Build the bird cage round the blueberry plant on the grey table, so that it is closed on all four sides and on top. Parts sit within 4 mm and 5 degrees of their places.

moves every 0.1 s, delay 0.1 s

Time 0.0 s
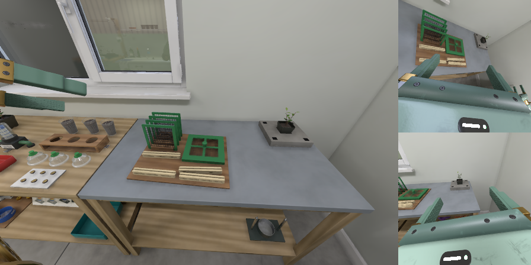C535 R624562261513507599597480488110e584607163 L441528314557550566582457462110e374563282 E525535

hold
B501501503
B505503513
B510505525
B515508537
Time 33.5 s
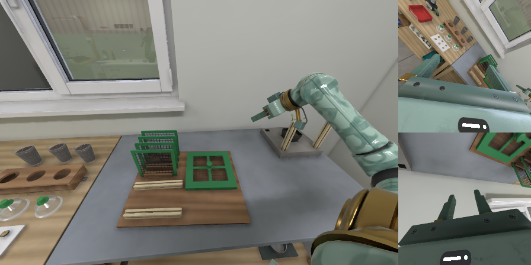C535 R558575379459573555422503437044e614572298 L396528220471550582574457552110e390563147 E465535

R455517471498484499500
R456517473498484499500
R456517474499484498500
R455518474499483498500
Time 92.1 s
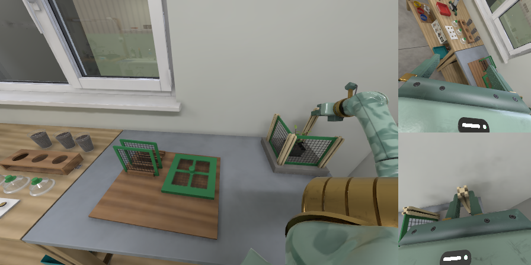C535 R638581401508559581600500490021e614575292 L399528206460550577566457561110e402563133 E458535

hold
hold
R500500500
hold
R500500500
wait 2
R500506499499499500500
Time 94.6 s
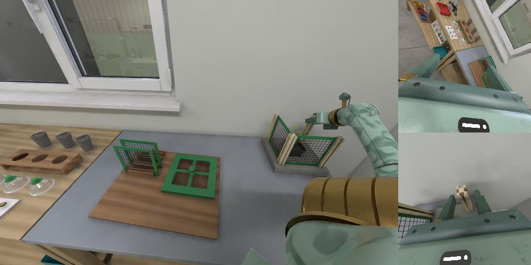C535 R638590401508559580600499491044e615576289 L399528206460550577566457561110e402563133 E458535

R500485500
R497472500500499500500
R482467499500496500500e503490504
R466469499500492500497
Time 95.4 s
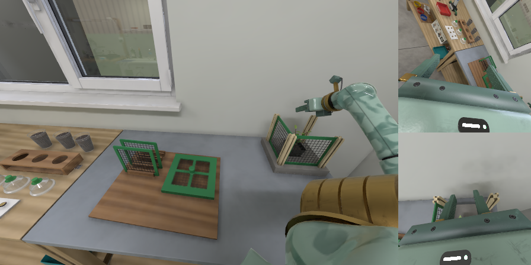C535 R619575400497560580600498506040e617571290 L399528206460550577566457561110e402563133 E458535

R443496497499487500500e500496505
R442497496498487499497e499495508
R442498496498488499500e499494509
R443498496499488499500e498493512
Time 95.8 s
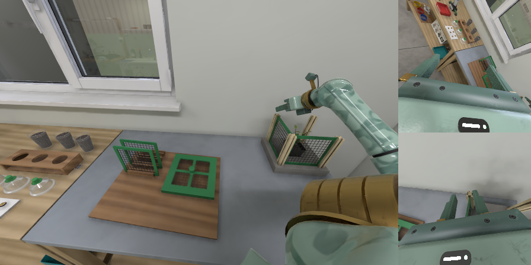C535 R590573398482562577597496526037e616570292 L399528206460550577566457561110e402563133 E458535

R443498495499487499500e497492514
R443497495499487500497e497490515
R444498494499488500500e496488517
R444498494499488499500e494487520
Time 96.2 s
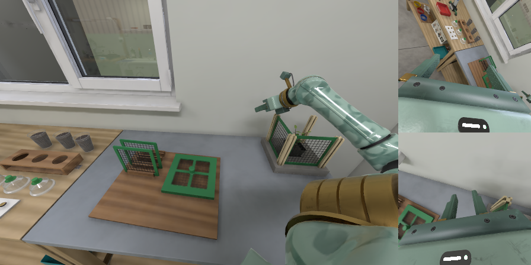C535 R565572396469563571590495543034e615566298 L399528206460550577566457561110e402563133 E458535

R444499494499488499500e492486522
R445499493499488499497e491483523
R445499492499488499500e489481524
R444500492499488500500e485481526
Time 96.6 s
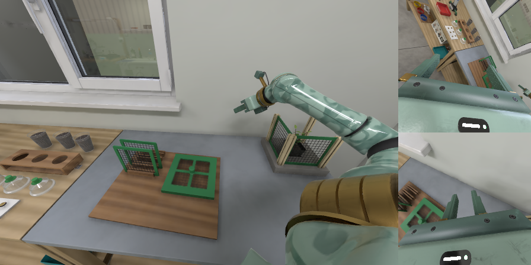C535 R543571394460565565582494557031e612559308 L399528206460550577566457561110e402563133 E458535

R445499492499488500500e484478526
R446500492499488499497e480476527
R445500491499487499500
R445500490499488499500
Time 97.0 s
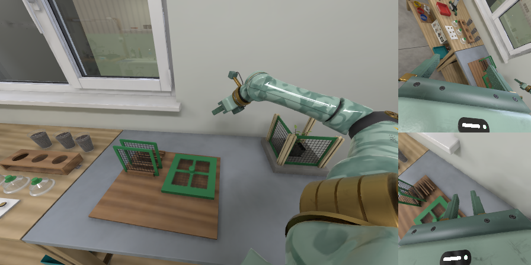C535 R515572390449567554569494573028e605549320 L399528206460550577566457561110e403563133 E458535

R446501489499488499500
R446501489499488500500
R446501489499488500500e465478521
R446501488499488499500e462477520
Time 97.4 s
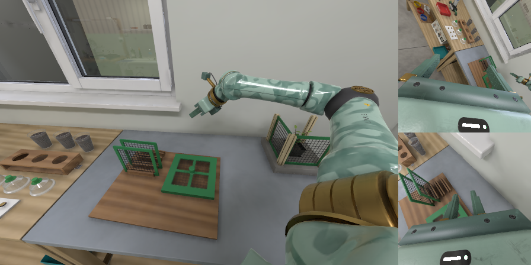C535 R491573385441569542554495584028e592539331 L399528206460550577566457561110e402563133 E458535

R447502486500488499500e460481518
R447504484500488500500e459486516
R448505483499488500500e458488513
R449505480499488499500
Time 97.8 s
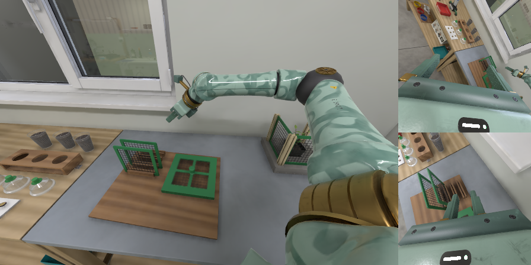C535 R467574379435570530538495593028e574530339 L399528206460550577566457561110e403563133 E458535

R452508475499488499500
R457511471499489500500
R471512471500490500500
R484510474500492500500
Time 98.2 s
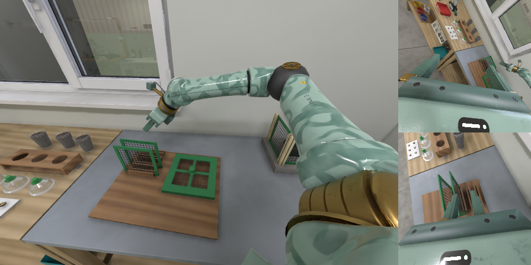C535 R449578369433572518523496597028e556528343 L399528206460550577566457561110e403563133 E458535

R494506484
hold
hold
hold
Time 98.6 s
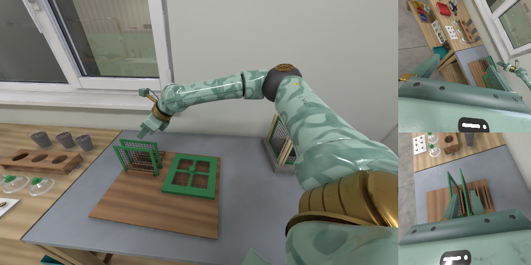C535 R444581362432572514516496599028e553529344 L399528206460550577566457561110e403563133 E458535

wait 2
R500508500e497499500
R499517499
R499520499501499500500
R500522499
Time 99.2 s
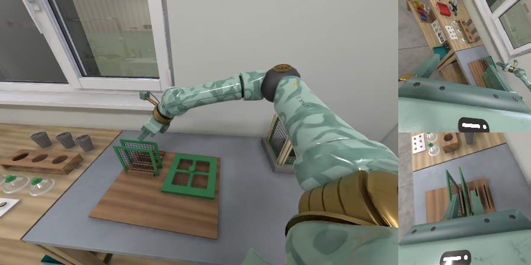C535 R444585362432572514516496599028e552530344 L399528206460550577566457561110e403563133 E458535

R500519499
R500515499
R500508500
hold
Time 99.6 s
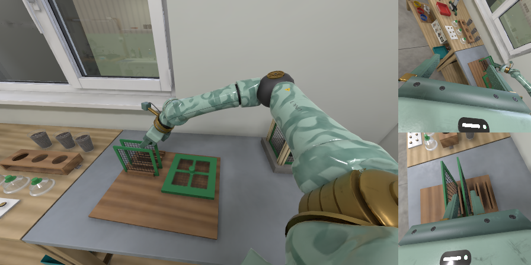C535 R444593361432572514515496599028e550534345 L399528206460550577566457561110e403563133 E458535

hold
R501499500500500499472
hold
hold
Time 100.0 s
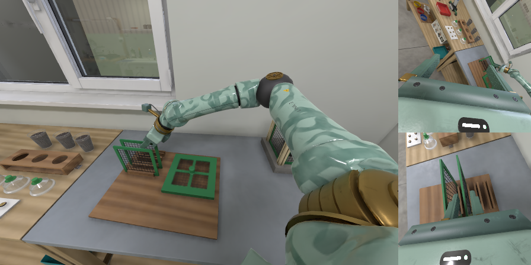C535 R444594361432572514515496599011e550534345 L399528206460550577566457561110e403563133 E458535

hold
R500500500
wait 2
R500488499500501500500
R501476501500502500500
R503472511500506500500
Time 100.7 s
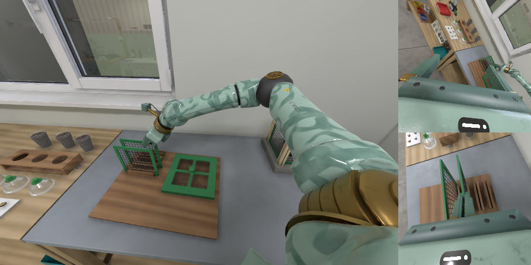C535 R444592361432572514516496599003e550533344 L399528206460550577566457561110e403563132 E458535

R506473522501512501500
R513476527501516501500e507484497
R521479527500519500500
R527481523500519500500
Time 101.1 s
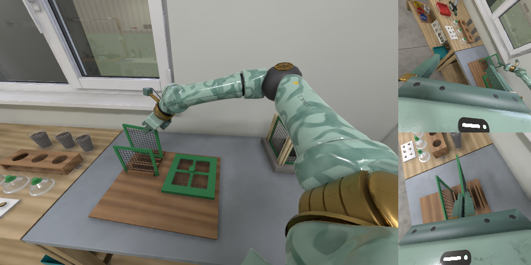C535 R447581369435572525531495595003e553527343 L399528206460550577566457561110e403563132 E458535

R530482520500519500500
R532483519500519500500
R533484517500518500500
R534485516500518500500
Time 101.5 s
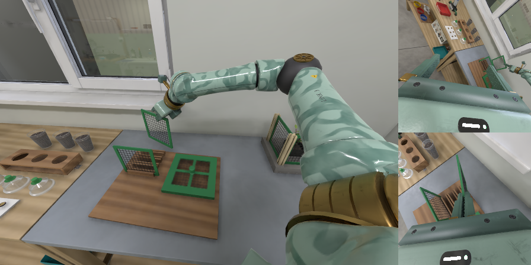C535 R458573378443571540554496584003e561523341 L399527206460550577566457561110e402562132 E458535

R535485515500519500500
R535485513501519500500
R536486512501519500500e515502496
R537486511500519500500e515503496
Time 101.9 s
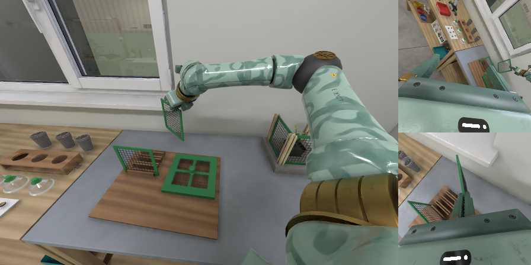C535 R475566386458571557578496562003e569522339 L399528206460550577566457561110e402562132 E458535

R538487511500519500500e513499495
R537487510500518500500e513500495
R538487509500518500500e512504496
R538488509500519500500e511503496
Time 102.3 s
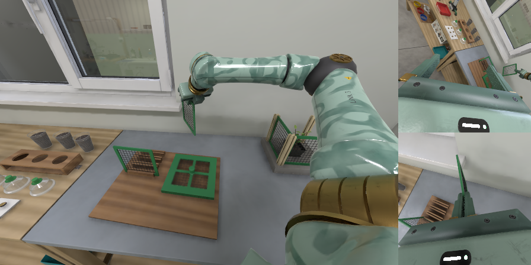C535 R490561390473570566591497541003e576523337 L398528206460550577566457561110e403563133 E458535

R538488509500519500500e509501496
R539488508500519500500e509502496
R539488507499519500500e509505497
R539488507499519499500e507505498
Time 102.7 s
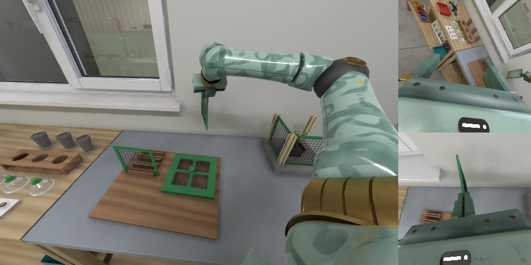C535 R509555395494570571599498510003e581524335 L399528206460550577566457561110e403563133 E458535

R539489506500519499500e507502497
R539490505500519500500e506501497
R540490505500519500500e505503498
R540489505500519500500e505503498
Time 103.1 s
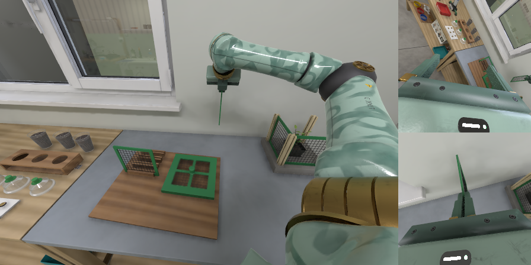C535 R526550398514570570598499481003e584526333 L399528206460550577566457561110e403563133 E458535

R540490505500519500500
R539490504500519499500
R539491504499519499500
R539491503499519500500
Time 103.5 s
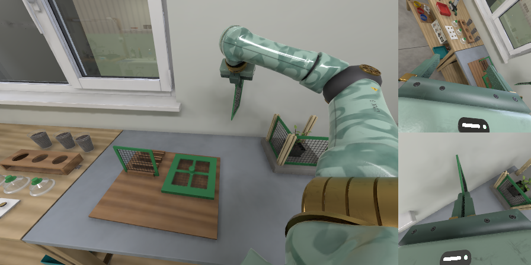C535 R543546400533570563589499454003e586527332 L398528206460550577566457561110e403563133 E458535

R540491503500518500500
R540491503500518500500
R539492502500519500500
R538492502500519500500
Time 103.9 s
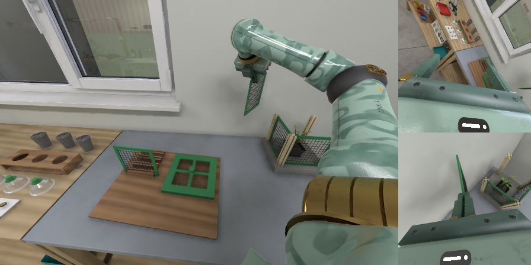C535 R559542401547571552575500433003e588527331 L398528206460550577566457561110e403563133 E458535

R539492502500519500500
R539493501500519500500
R539494501500518500500
R538495501500518499500
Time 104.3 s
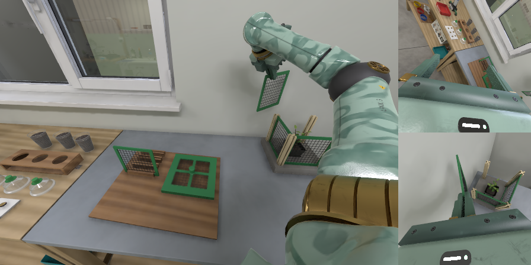C535 R576539402560572536552500415003e588525331 L398528206460550577566457561110e403563133 E458535

R538496501501519499500
R538498501501519500500
R538501501500518500500
R537504501500518500500
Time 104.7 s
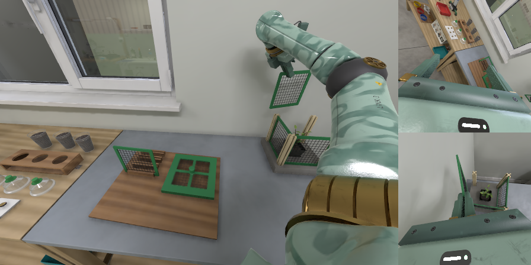C535 R595538403568572515522500402003e585524332 L398528206460550577566457561110e403563133 E458535

R534508500501517500500
R525513500501514499500
R515515500500511499500
R506510500500506500500
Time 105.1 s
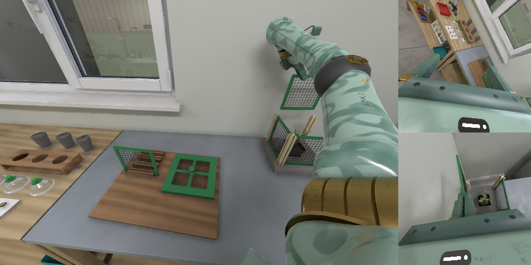C535 R610541402569572498496501400003e579523335 L398528206460550577566457561110e403563133 E458535

hold
hold
R500499499500500500500
hold
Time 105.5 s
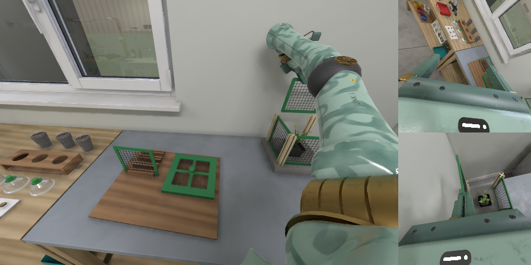C535 R611544402569572494490501400003e577524336 L398528206460550577566457561110e402563133 E458535

R500501500
R498507501499500500500
R497513502499499500500
R498515502499499501500
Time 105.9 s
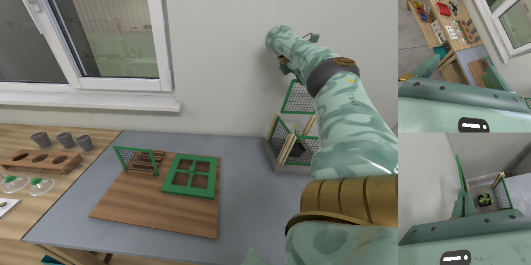C535 R611546403569572493490500400003e577525337 L398528206460550577566457561110e403563133 E458535

R500515500
R500509499
hold
hold
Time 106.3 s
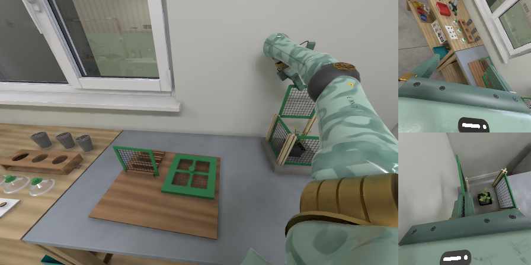C535 R610551403569572493491499400003e579527336 L398528206460550577566457561110e402563133 E458535

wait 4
R501498499
hold
hold
R500500500
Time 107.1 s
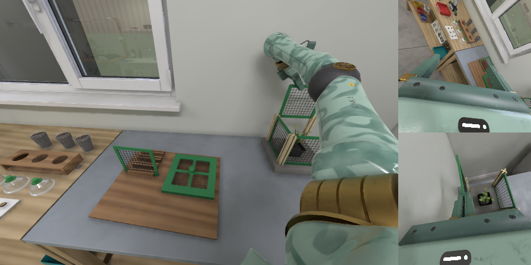C535 R611551403569572493491499400003e579527336 L398528206460550577566457561110e403563133 E458535

hold
R500506499
R500517499
R500530500
R500539500500500500500
